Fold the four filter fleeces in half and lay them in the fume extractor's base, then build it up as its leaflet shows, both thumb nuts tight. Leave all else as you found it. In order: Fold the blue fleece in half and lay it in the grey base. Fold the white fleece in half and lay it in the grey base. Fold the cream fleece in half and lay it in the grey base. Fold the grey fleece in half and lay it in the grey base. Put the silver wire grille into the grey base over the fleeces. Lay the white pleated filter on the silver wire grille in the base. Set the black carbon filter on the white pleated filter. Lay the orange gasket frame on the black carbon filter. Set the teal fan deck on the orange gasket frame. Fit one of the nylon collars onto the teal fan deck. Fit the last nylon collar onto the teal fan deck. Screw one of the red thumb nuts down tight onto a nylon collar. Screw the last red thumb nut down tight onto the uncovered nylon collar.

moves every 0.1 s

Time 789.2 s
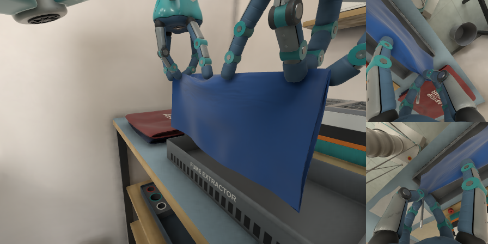C515 R527496289500600500581500559000t500492621i576500622m500503618r478500623e586442246 L500495332500600499419499441000t500499621i576500622m500486621r477500624e431459343 E539515

R504502497 L502502496
R503503497 L502502497
R503503497 L502503497
R503502497 L502503497
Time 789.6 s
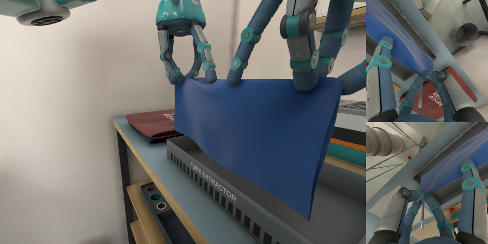C515 R529498287500600500581500559000t500492621i576500622m500503618r478500623e588443246 L501497330500600499419500441000t500499621i576500622m500486621r477500624e432459343 E539515

R503502497 L502503497
R502503498 L501503498
R501504499 L500504499
R501505499 L500505499
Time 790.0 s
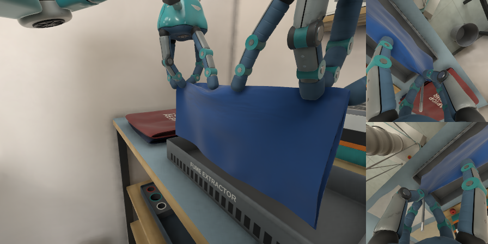C515 R530500287500600500581500559000t500492621i576500622m500503618r478500623e590444245 L502499330500600499419499441000t500499621i576500622m500486621r477500624e432460343 E539515

R501505499 L501504499
R501504499 L501504499
R500504500 L500504500
R500504500 L500504500
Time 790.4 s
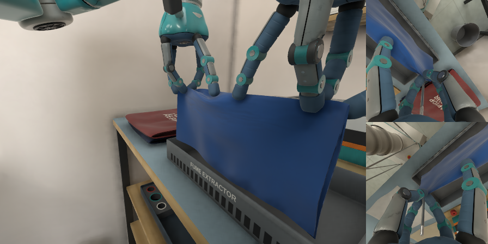C515 R531503287500600500581500559000t500492621i576500622m500503618r478500623e590445246 L502502330500600500419500441000t500499621i576500622m500486621r477500624e433462344 E539515

R500504500 L500504500
R500504499 L500505499
R500505499 L500505500
R500505500 L500504500
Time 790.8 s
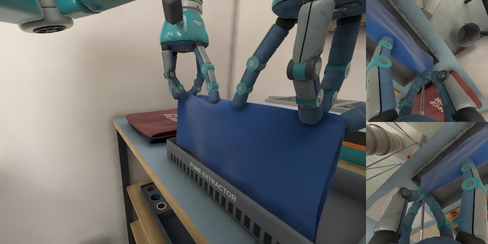C515 R531505287500600500581500559000t500492621i576500622m500503618r478500623e591447246 L503504330500600499419499441000t500499621i576500622m500486621r477500624e433463344 E539515

R500504500 L500504500
R500504500 L500504499
R501504500 L500504499
R501505500 L501504500
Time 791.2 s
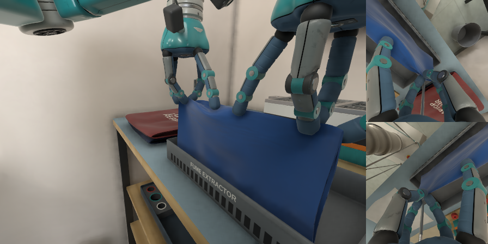C515 R531508287500600500581500559000t500492621i576500622m500503618r478500623e591448246 L503507330500600499419500441000t500499621i576500622m500486621r477500624e433464344 E539515

R501504500 L501504500
R501504500 L501504501
R501504500 L501504501
R501504500 L502503501
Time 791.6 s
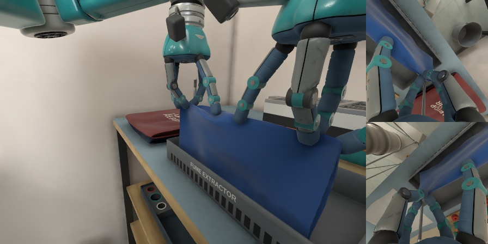C515 R532510288500600500581500559000t500492621i576500622m500503618r478500623e591449246 L504509331500600499419499441000t500499621i576500622m500486621r477500624e433465344 E539515

R502503501 L502503500
R502503501 L502503500
R503503501 L503503501
R503503501 L503503502
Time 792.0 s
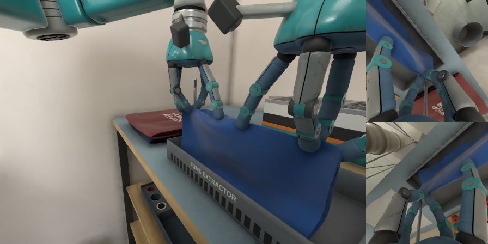C515 R533512288500600500581500559000t500492621i576500622m500503618r478500623e592451247 L505511332500600499419499441000t500499621i576500622m500486621r477500624e434466344 E539515

R504503502 L503503502
R504502502 L503502502
R503502501 L504502501
R503502501 L504502501
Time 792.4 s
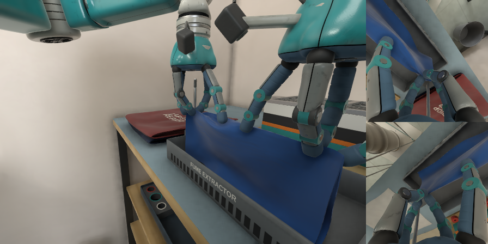C515 R535514289500600500581500559000t500492621i576500622m500503618r478500623e593452246 L507513332500600499419499441000t500499621i576500622m500486621r477500624e436467345 E539515

R503502502 L503502502
R503502502 L503502502
R503503501 L503502501
R504503501 L503502501
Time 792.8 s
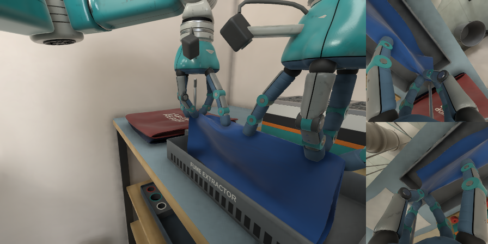C515 R537515290500600500581500559000t500492621i576500622m500503618r478500623e593453246 L508514333500600499419499441000t500499621i576500622m500486621r477500624e437468345 E539515

R504502502 L503503502
R503502502e501499499 L503503502
R503502502 L503502502
R503502501 L503501501
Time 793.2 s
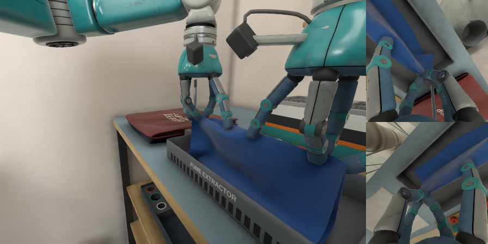C515 R538516291500600500581500559000t500492621i576500622m500503618r478500623e594453246 L510516335500600499419499441000t500499621i576500622m500486621r477500624e439470345 E539515

R503503501 L503502501
R503503501 L504502501
R503502502 L503502502
R504502502 L503502502
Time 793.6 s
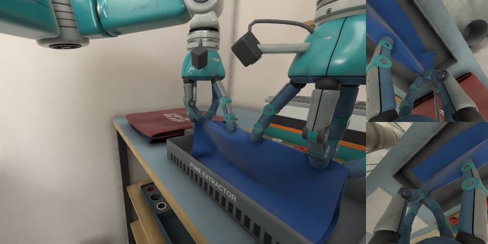C515 R540518293500600500581500559000t500492621i576500622m500503618r478500623e595454246 L512517336500600499419499441000t500499621i576500622m500486621r477500624e440470345 E539515

R503502501 L503503501
R503502501 L503503501
R503502502 L503502502
R504503502 L503502502
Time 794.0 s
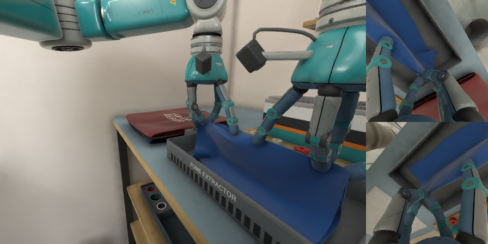C515 R541520294500600500581500559000t500492621i576500622m500503618r478500623e595455246 L513519337500600499419500441000t500499621i576500622m500486621r477500624e442471345 E539515

R504503501 L503502501
R503502501 L503502501
R503502501 L503502501501500500500
R503502502 L503503502
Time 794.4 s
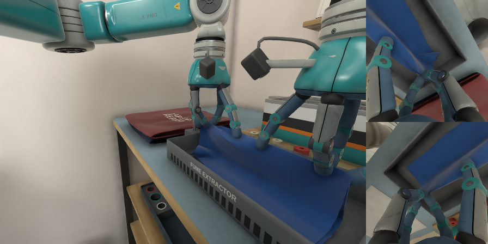C515 R543522294500600500581500559000t500492621i576500622m500503618r478500623e596457246 L515520337500600500419500441000t500499621i576500622m500486621r477500624e443472346 E539515

R503502502 L504502502
R503502501 L503502501
R503503501 L503502501
R504503502 L503503502
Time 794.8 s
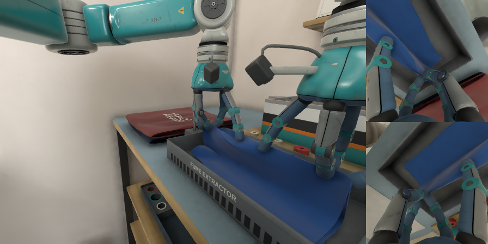C515 R545523295500600500581500559000t500492621i576500622m500503618r478500623e596458246 L516522338500600500419500441000t500499621i576500622m500486621r477500624e445473346 E539515

R503503502 L503503502
R503502501 L503502501
R503502501 L503502501
R504502501 L503502501
